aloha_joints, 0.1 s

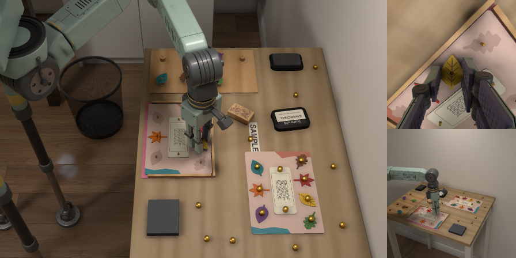R joints -51 104 83 121 75 88 -26, 625 -81 26, 0 0 -100, -70 -72 0, 27. Torso joints 567. Base. Camera 602 -820 1016, 0 61 -79, 100 0 0
[-0.887, 1.816, 1.456, 2.109, 1.301, 1.538, -0.461, 0.22, 0.567, 0.000, 0.000, 0.000]

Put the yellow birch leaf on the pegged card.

[-0.887, 1.813, 1.462, 2.112, 1.307, 1.534, -0.463, 0.18, 0.567, 0.000, 0.000, 0.000]
